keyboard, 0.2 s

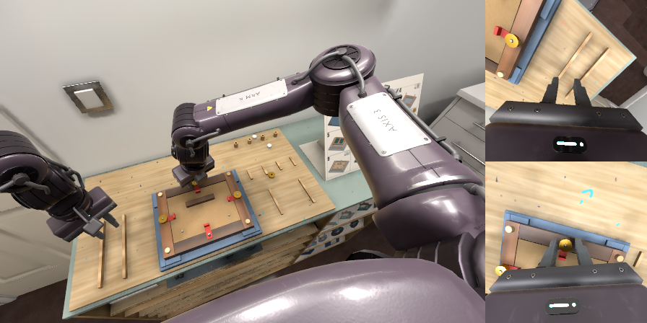R -152 554 361, -17 97 20, 76 0 65, 33. L -348 517 190, 0 100 0, -63 0 -77, 28. Base. Camera 632, 0 78 62, 100 0 0

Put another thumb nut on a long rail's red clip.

R> z6
